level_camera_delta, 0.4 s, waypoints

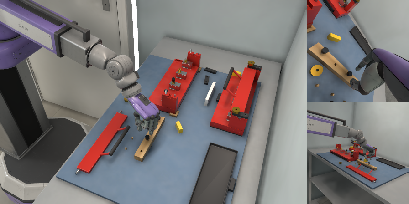R -24 735 627, -13 96 -26, 90 0 -44, 9, tips 15 27 122, 15 67 122, 6 37 87, -8 31 78, -18 32 71. Base. Camera 820, 0 69 72, 100 0 0

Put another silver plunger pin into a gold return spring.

R504530497500500500501t500500500i500500500m499499500r500500499l500500501 B500500500
